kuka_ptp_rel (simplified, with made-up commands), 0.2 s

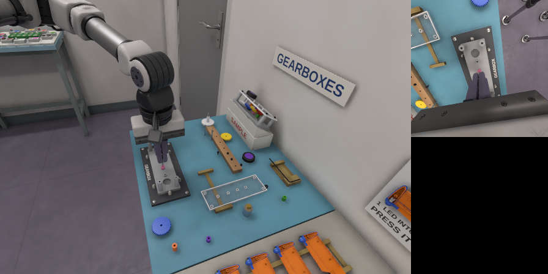R joints -21 93 102 125 95 78 28, 538 -251 61, 0 0 -100, -75 66 0, 2. Torso joints 650. Base. Camera 241 -512 444, 70 33 -63, 47 -88 5

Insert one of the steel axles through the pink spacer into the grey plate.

PTP_REL {A1 0.19, A2 -0.41, A3 0.73, A4 -0.30, A5 0.67, A6 -0.37, A7 0.00}
GRIP(0.0)
